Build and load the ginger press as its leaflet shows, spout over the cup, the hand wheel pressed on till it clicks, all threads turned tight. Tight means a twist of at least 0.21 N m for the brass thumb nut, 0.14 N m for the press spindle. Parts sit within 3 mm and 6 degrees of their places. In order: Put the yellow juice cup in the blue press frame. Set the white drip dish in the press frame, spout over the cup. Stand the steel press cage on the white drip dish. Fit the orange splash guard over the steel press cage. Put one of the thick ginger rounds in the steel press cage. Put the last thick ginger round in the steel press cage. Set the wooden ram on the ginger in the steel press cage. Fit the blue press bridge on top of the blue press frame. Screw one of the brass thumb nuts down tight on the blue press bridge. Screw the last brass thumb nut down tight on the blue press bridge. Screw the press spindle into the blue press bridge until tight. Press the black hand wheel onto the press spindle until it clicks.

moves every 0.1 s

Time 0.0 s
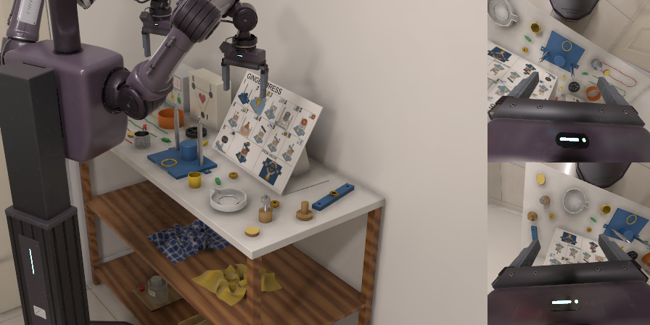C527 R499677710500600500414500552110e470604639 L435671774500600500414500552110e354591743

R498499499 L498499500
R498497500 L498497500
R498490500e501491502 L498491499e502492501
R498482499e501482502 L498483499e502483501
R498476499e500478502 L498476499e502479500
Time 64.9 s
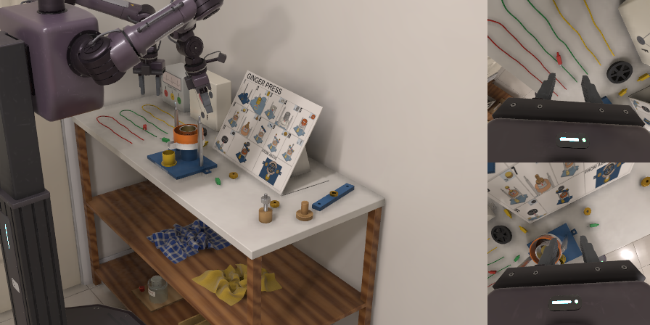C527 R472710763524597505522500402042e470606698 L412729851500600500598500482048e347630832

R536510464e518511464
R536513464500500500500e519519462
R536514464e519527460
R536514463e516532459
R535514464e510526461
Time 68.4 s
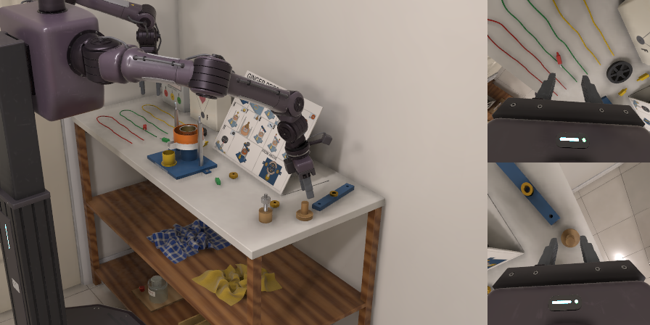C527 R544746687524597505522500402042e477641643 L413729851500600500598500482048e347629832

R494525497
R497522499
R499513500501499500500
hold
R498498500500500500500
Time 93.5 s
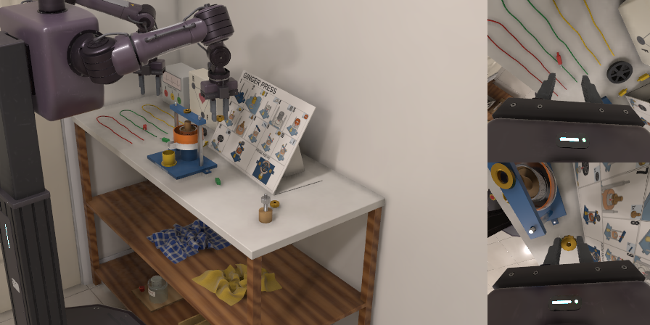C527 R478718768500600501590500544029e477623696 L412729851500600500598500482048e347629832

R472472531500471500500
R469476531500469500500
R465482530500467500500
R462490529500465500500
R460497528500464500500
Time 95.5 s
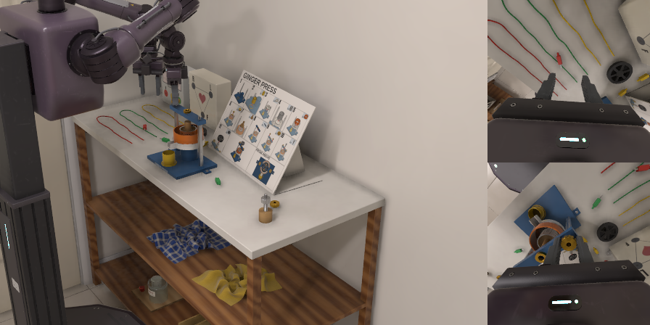C527 R441717797500600501492500600029e452616728 L412729851500600500598500482048e347629832

R500503498500523500500
R500502498500544500500
R500502498500554500500
R500502498500556500500
R500502498500556500500
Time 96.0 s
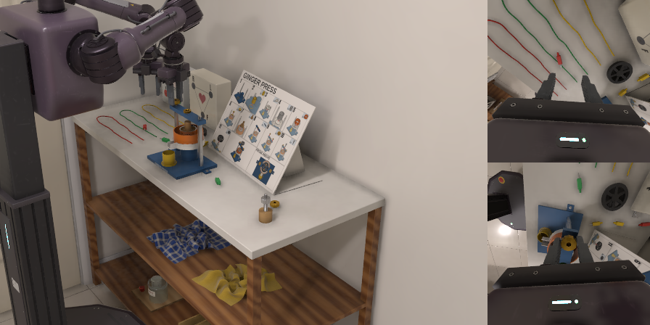C527 R441717797501600500562500578029e455622728 L412729851500600500598500482048e347629832

R500502498500556500500e500508502
R500502498500556500500e497502503
R500502498500556500500e498502502
R500502498500556500500e499505502
R500502498500556500500e498502502
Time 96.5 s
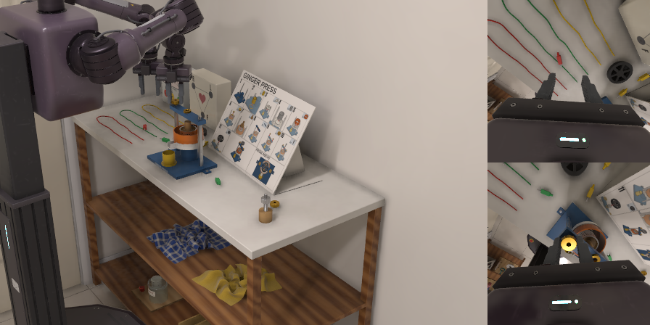C527 R441717797500600499597500475029e456624728 L412729851500600500598500482048e347629831

R500502498500556500500e498501502
R500502498500556500500e499504502
R500502497500556500500e499504502
R500502497500556500500e499504502
R500502497500556500500e499504502
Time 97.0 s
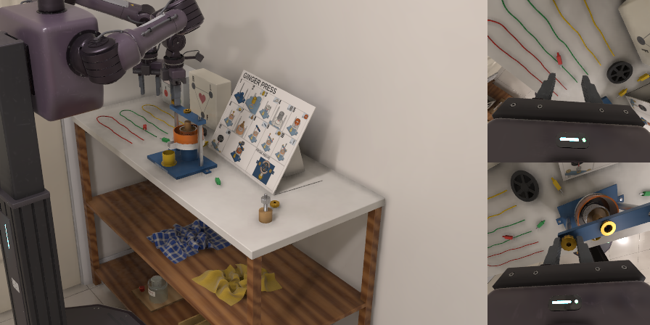C527 R441717797500600499526500403029e456624728 L412729851500600500598500482048e347629831

R500502497500556500500e499503502
R500502497500556500500e499503502
R500502497500556500500e499503502
R500502497500556500500e499503502
R500502497500556500500e499503502
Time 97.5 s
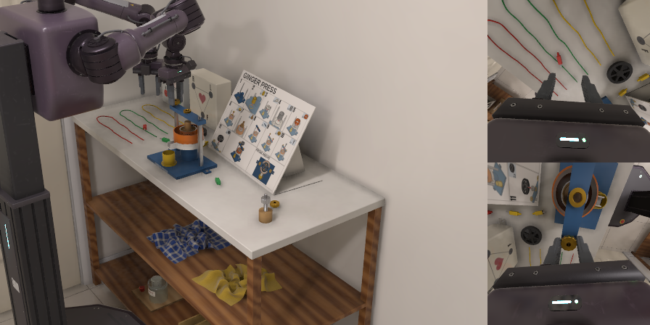C527 R441717797499600500429500429029e456625728 L412729851500600500598500482048e347629831

R500502497500556500500e499504502
R500502497500556500500e498501502
R499502498500556500500e499504502
R499502498500556500500e499505502
R499502498500556500500
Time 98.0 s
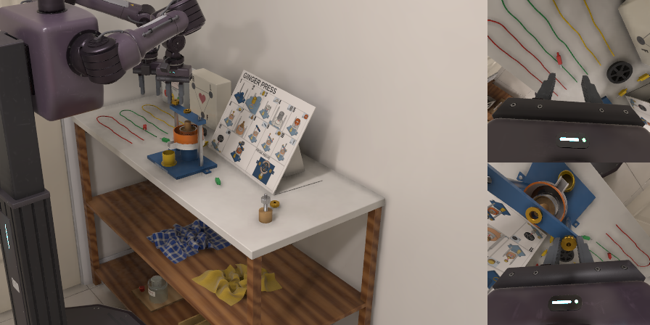C527 R441717797500600501404500527029e457625727 L412729851500600500598500482048e347629832

R499502498500553500500e501512502
R500502498500533500500
hold
R500502498500502500500
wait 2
R500502498500500500510
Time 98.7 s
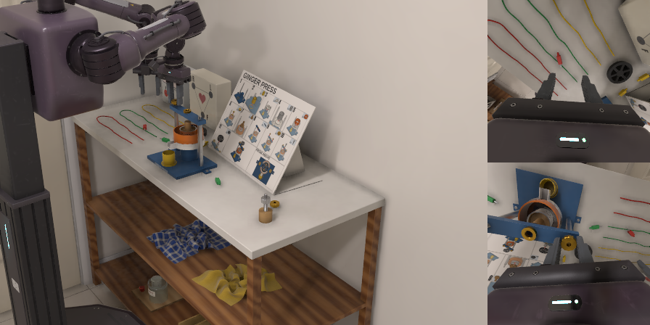C527 R441717797500600501421500562029e458628727 L412729851500600500598500482048e347629831

hold
hold
hold
hold
hold
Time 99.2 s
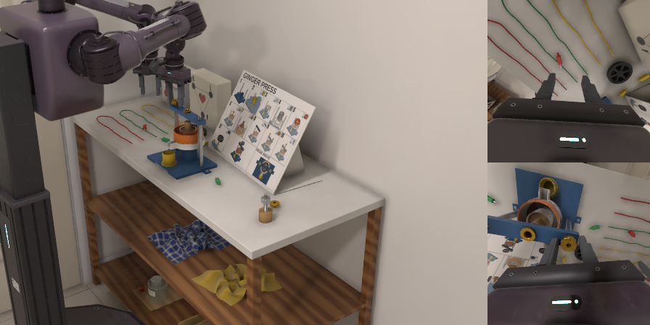C527 R441718797500600500421500562039e458628727 L412729852500600500598500482048e347629832

R499498497500488500500
R499499498500465500500
R499499498500450500500
R500499498500446500500e492486503
R500499499500445500500
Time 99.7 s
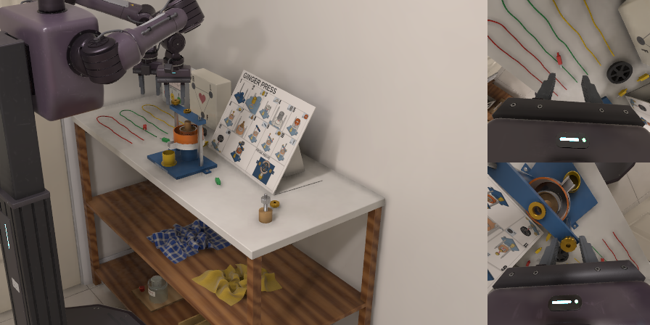C527 R441718797500600500400500501039e456623728 L412729852500600500598500482048e347629832

R500499499500444500500
R500499498500445500500e489485503
R500499498500445500500
R500498498500445500500
R500499498500445500500
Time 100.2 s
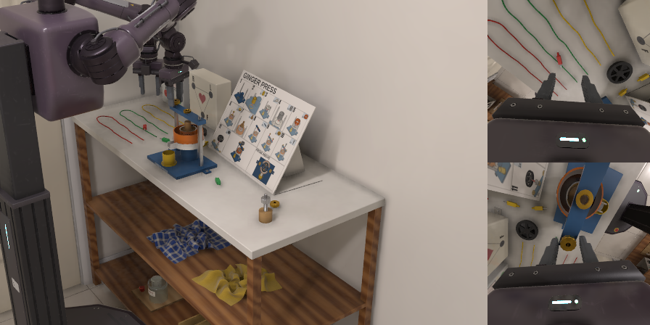C527 R441718797500600499459499409039e451615729 L412729851500600500598500482048e347629831

R500499498500445501500e497499502
R499499498500445501500e501505502
R501500498501445500500e500504502
R500499499501445500500e499503502
R499498499500445500500e497501502
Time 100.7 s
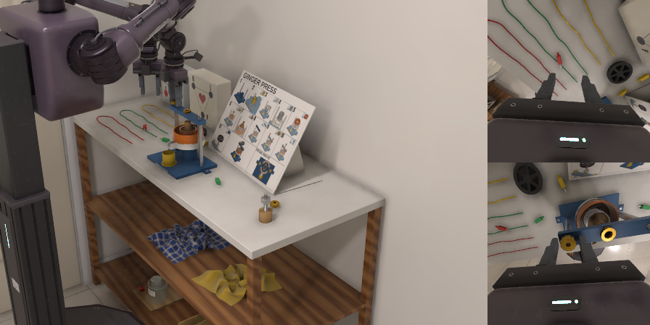C527 R441718797500600499559500419039e450614729 L412729851500600500598500482048e347629831

R499499498500445500500e497500502
R500499498501445500500e499501502
R500499498501445500500e500503502
R500500498500444500500e499504502
R500500498500445500500e498502502
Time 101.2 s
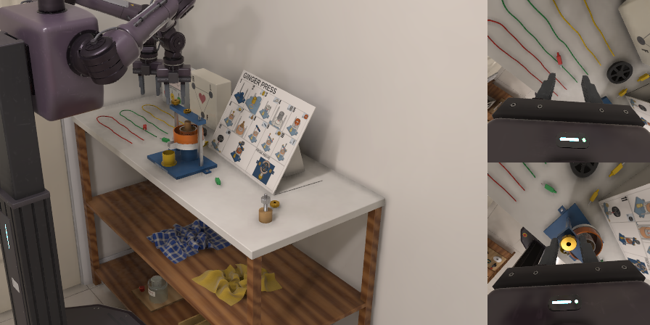C527 R441718797500600500599500512039e450614729 L412729851500600500598500482048e347629832

R500499499500445500500e498501502
R499499498500445500500e498501502
R499499498500445500500e499503502
R500499498500445500500e499503502
R501499498500445500500e499503502
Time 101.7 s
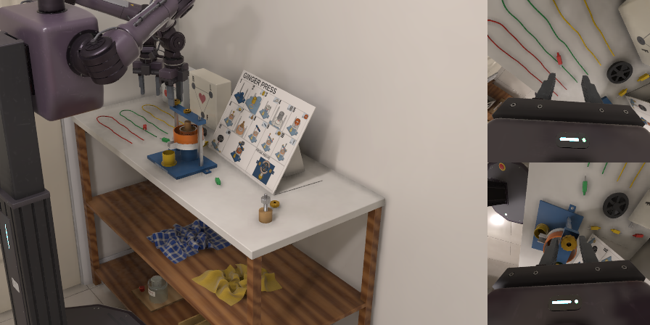C527 R441718797500600500539500592039e450613729 L412729851500600500598500482048e347629832

R500499498500444500500e497501503
R500499498500457500461
R500499498500480500500
R499499499500495500500
hold
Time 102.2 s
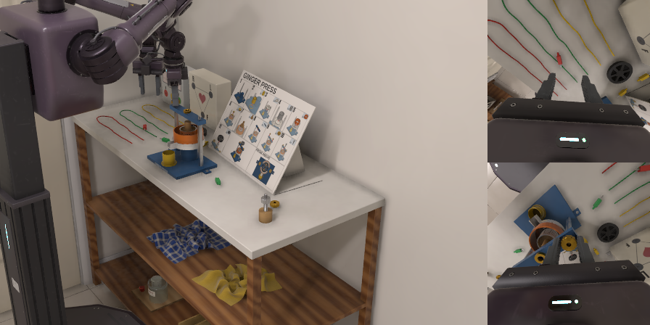C527 R441718797500600500490500600030e449612729 L412729851500600500598500482048e347629831

R500499498
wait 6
R501499497
hold
hold
hold
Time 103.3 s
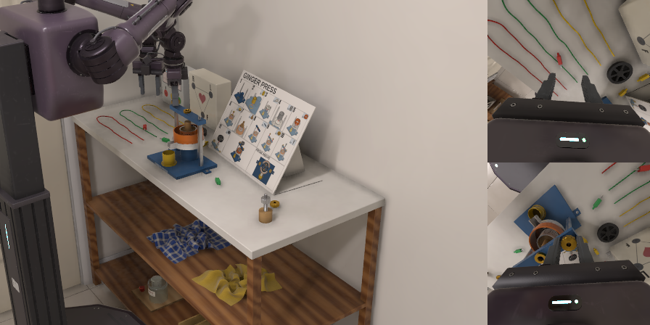C527 R441718797500600500490500600029e449612729 L412729852500600500598500482048e347629832

R501499497500523500500
R500499497500547500500
R501499497500556500500
R501499497500555500500
R500499497500555500500
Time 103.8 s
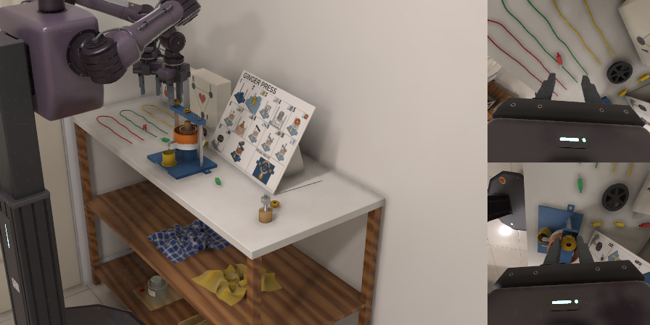C527 R441718797500600500570500572029e453618728 L412729852500600500598500482048e347629831

R500499497500556500500
R500499497500556500500
R500499497500555500500e502512502
R500499497500556500500e499505502
R500499497500556500500e498501502
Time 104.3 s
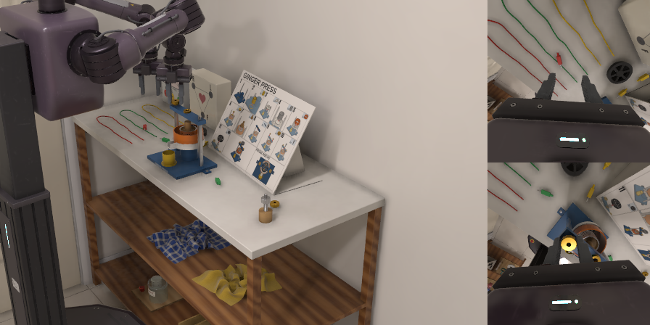C527 R441718797500600500597500474029e456624728 L412729852500600500598500482048e347629832

R500499497500555500500e497500503
R500499497500555500500e498504503
R500499497500556500500e498502502
R500499497500556500500e497501503
R500499497500555500500e497503504
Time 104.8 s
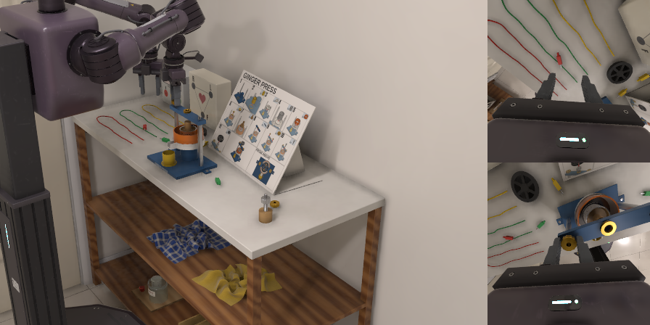C527 R441718797500600500526500403029e456624728 L412729852500600500598500482048e347629831

R500499497500555500500e497501503
R500499497500556500500e496498503
R500499497500556500500e497501503
R500499497500555500500e498503503
R500499497500555500500e498504503
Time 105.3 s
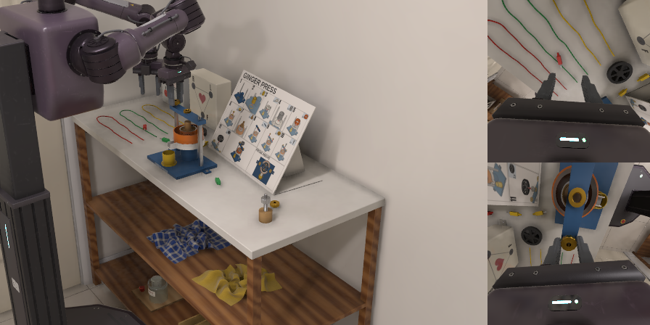C527 R441718797500600500429500430029e457624727 L412729852500600500598500482048e347629831

R500499498500555500500e497502503
R500499498500555500500e497502503
R500499498500556500500e497501503
R500499498500556500500e498504503
R500499498500555500500e498502502
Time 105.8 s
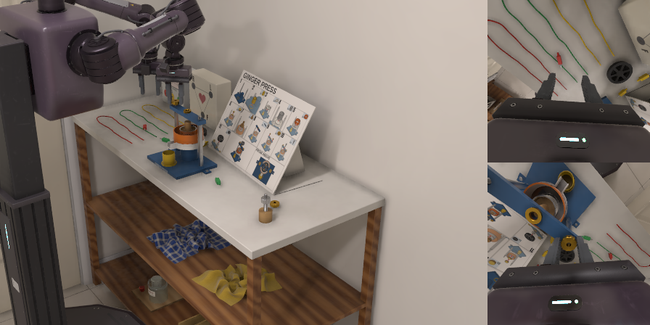C527 R441718797500600500404500527029e457625728 L412729852500600500598500482048e347629831

R500499498500551500500
R500499498500532500500
hold
R500499498500502500500
hold
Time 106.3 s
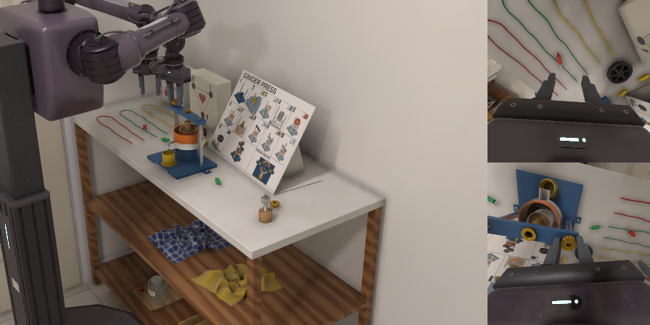C527 R441718797500600500422500562029e457627728 L412729852500600500598500482048e347629831

hold
R500499498500500500510
R500499498500500500509
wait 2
R500499498500495500500
R500499498500475500500e494492503
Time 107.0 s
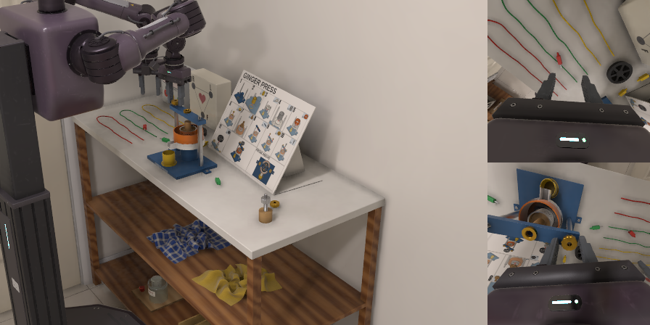C527 R441718797500600500420500560038e457627728 L412729851500600500598500482048e347629831

R499499498500453500500
R499499498500443500500
R499499498500442500500e490484503
R500499498500441500500
R500499498500441500500
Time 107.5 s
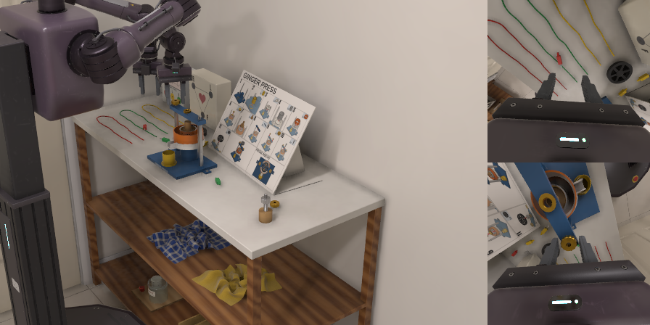C527 R441718797500600500407500464038e453618728 L412729851500600500598500482048e347629832

R500500498500442500500e488486503
R500500498500442500500
R500499498500441500500e494496502
R499499498500441501500e499502502
R500499499500441501500e499502502
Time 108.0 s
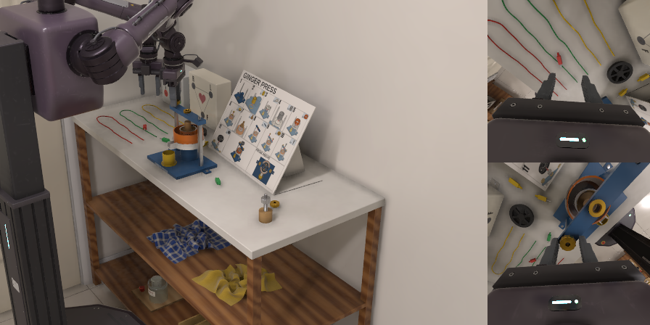C527 R441718797500600499492499400038e449613729 L412729851500600500598500482048e347629832

R500499499501442500500e498501502
R500500498501442500500e498502502
R500499498500441500500e498502502
R500499498500441500500e499503502
R500499498500441500500e500504502
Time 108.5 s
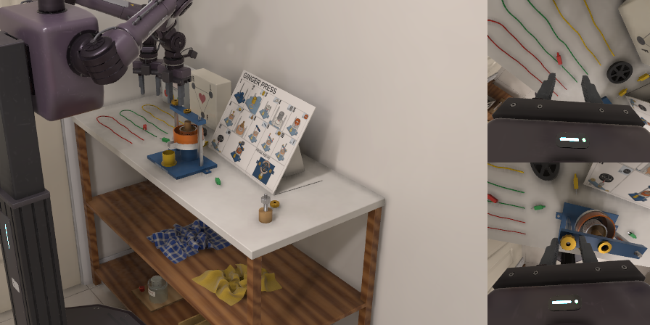C527 R441718797500600500586500449038e449612729 L412729851500600500598500482048e347629832

R500499498500441500500e500504502
R500499498500442500500e499503502
R499499498500441500500e498502502
R499499499500441500500e498501502
R500499499500441501500e498501502
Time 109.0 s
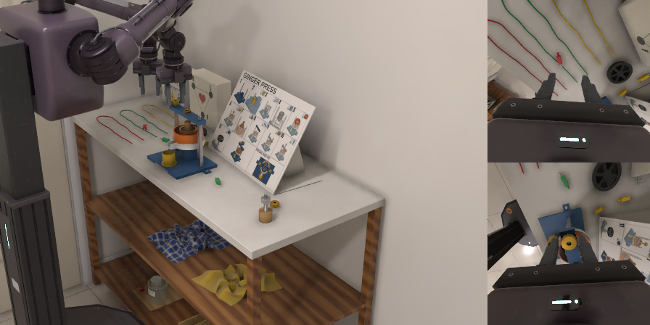C527 R441718797500600500583500555038e449612729 L412729851500600500598500482048e347629831

R500500498500445501462e499502502
R500500498500466500500
R500499498
hold
hold
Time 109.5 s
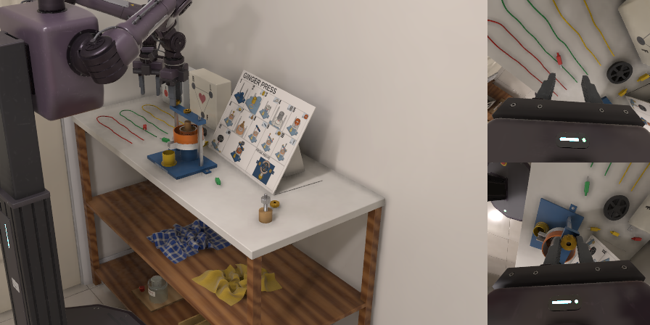C527 R441718797500600499544501590029e449612729 L412729852500600500598500482048e347629832

hold
R499499498500504500500
R499499498500525500500
R499499498501547500500
R499499498501557500500
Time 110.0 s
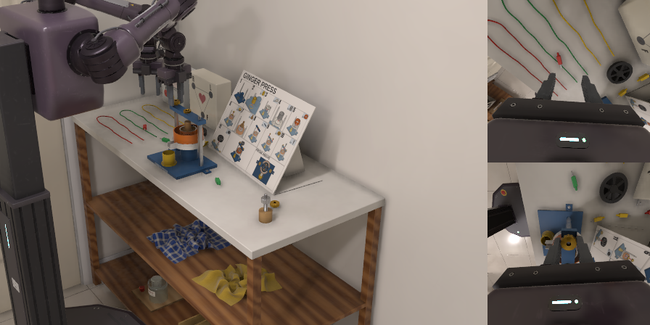C527 R441718797500600500581500559029e451615729 L412729852500600500598500482048e347629832

R500499498500558500500
R500499498500559500500
R500499498501559500500
R500499498500559500500
R500499498500558500500e500508502
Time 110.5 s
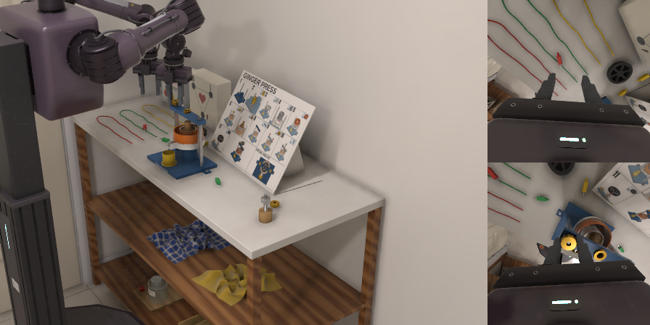C527 R441718797500600500588500453029e456624728 L412729852500600500598500482048e347629832

R500499498500558500500e498502502
R501499498500559499500e498502502
R501499498500559500500e498501502
R501499498500559500500e497501503
R501499498500559499500e497502503
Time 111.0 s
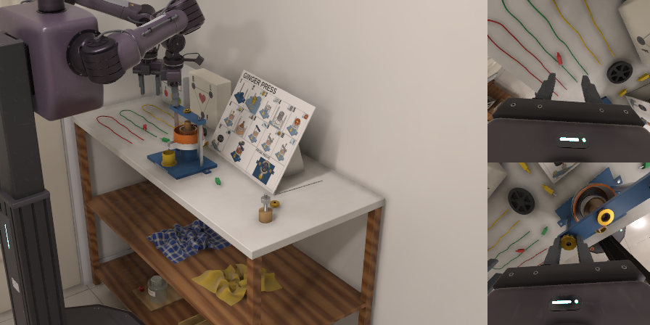C527 R440718797500600500497500400029e456625728 L412729852500600500598500482048e347629831

R501499497500559500500e497503504
R501499497499559500500e496499503
R501499497499559500500e496499503
R501499497499559500500e497502503
R501499497499559500500e497502503
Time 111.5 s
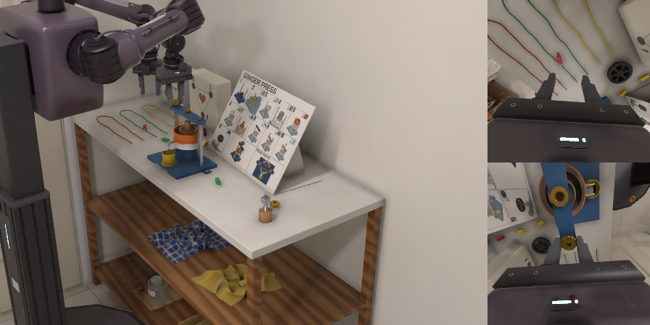C527 R441718798500600500409500459029e457625728 L412729852500600500598500482048e347629831

R501499496499559500500e497501503
R500499496499559500500e497502503
R500499496499559500500e497503503
R500499496499555500500e499506502
R500499496500533500500
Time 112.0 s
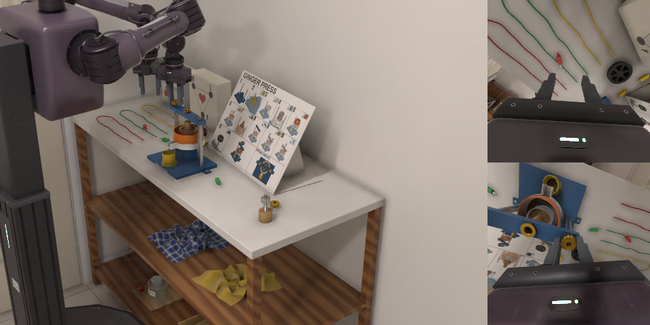C527 R441718798500600500419500559029e457626728 L412729852500600500598500482048e347629832

R500499496500512500500
hold
hold
R500499497500499500510
hold
hold
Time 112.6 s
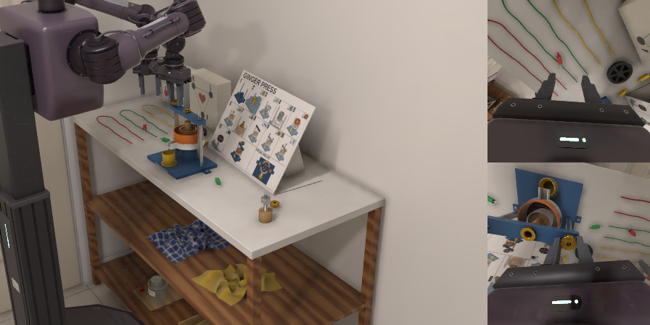C527 R441718797500600500422500563034e457626728 L412729852500600500598500482048e347629832

hold
R499499498500495501500
R499499498500475500500
R499499498500453500500
R499499499500443500500e490485504
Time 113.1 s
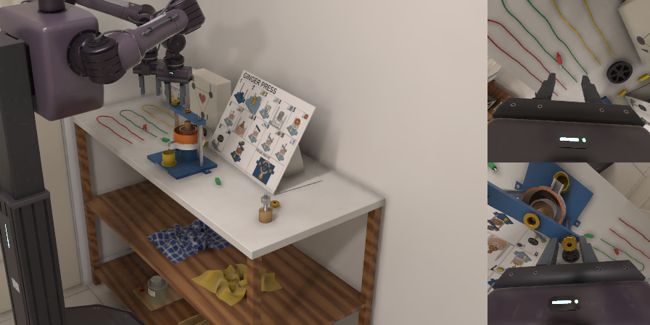C527 R441718797500600500402500519039e456624728 L412729852500600500598500482048e347629831

R500500498500441500500
R499499498500441500500
R499499498500441500500e488486504
R500499498500441500500
R500499498500442500500
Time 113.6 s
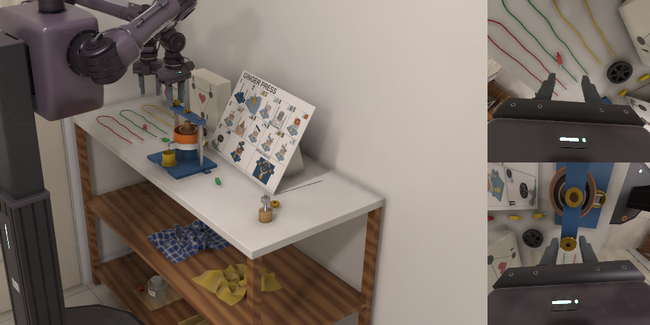C527 R441718797500600500440500420039e451615729 L412729851500600500598500482048e347629831

R500499498500442500500e492493503
R499499498500441500500e496499502
R500500498501441500500e499502502
R500499498500441501500e499502502
R500499498500442500500e498501502
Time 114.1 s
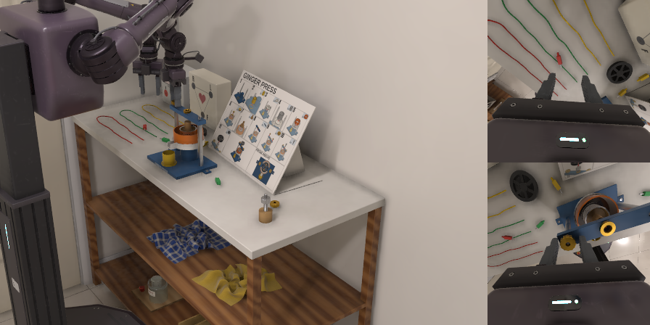C527 R441718797500600499546500411039e449612729 L412729851500600500598500482048e347629831

R499500499500442500500e498503502
R500499499500441500500e500505502
R500499498500441500500e501503501
R500499498501441500500e499502502
R500500498500442501500e498502502
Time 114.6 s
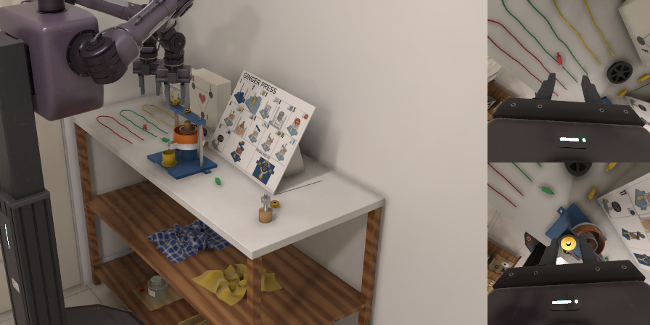C527 R441718797500600500600500491039e449613729 L412729852500600500598500482048e347629832

R500499498500441500500e497500502
R500499499500441500500e498501502
R499499498500441500500e498502502
R499499498500446500462e500503501
R500499498500466500500
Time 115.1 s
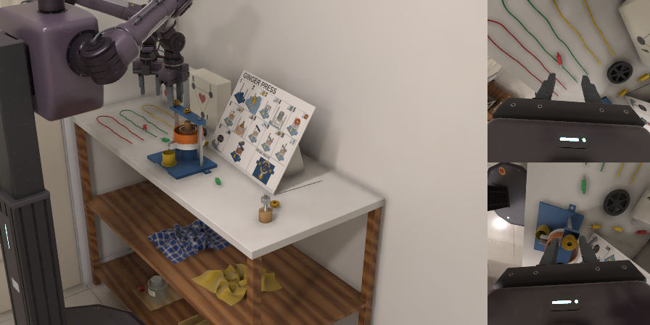C527 R441718797500600500548500588039e449612729 L412729852500600500598500482048e347629832

hold
hold
hold
hold
R500499498500504500500
R499499498500525500500
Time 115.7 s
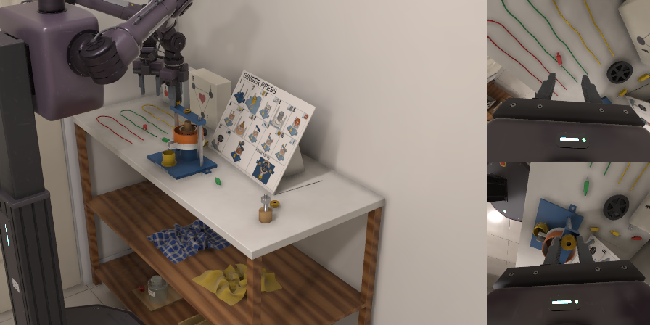C527 R441718797500600500546500589029e449612729 L412729852500600500598500482048e347629832

R499499498500547500500
R500499498500556500500
R500499498500559500500
R500499498500559500500
R500499498501559500500
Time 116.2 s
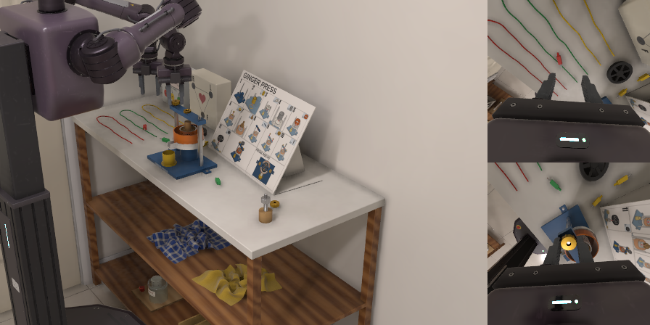C527 R441718797500600499600500507029e454621728 L412729852500600500598500482048e347629832

R500499498501559500500
R500499498500559500500e501510502
R500500498500558500500e497502503
R500500498500558500500e498502502
R501500498500559500500e498502502
